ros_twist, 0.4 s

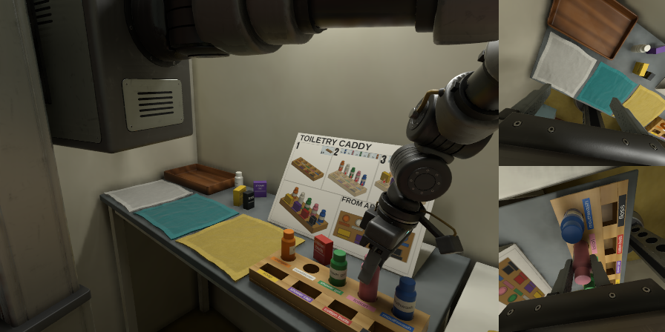R 230 -488 887, 7 25 -97, -96 27 0, 31. L 513 273 1113, 0 0 -100, 0 -100 0, 110. Camera -291 -528 1219, 84 47 -27, 49 -87 -1

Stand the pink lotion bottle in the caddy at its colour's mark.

right_twist: {linear: {x: 0.000, y: 0.002, z: -0.031}, angular: {x: 0.00, y: 0.00, z: 0.00}}
right_gripper: {position: 0.029}
left_twist: {linear: {x: 0.000, y: 0.000, z: 0.000}, angular: {x: 0.00, y: 0.00, z: 0.00}}
left_gripper: {position: 0.110}
